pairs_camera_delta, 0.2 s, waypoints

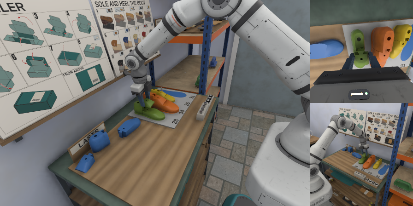R -48 -11 813, 15 76 63, 46 -62 64, 44. Base. Camera 501, -7 -86 -51

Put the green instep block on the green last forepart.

position x=-1 y=+5 z=+1 rotation rx=+0.0 ry=-0.7 rz=-0.1 grip=-10 | base forward=+0 left=+0 turn_left=+0.0
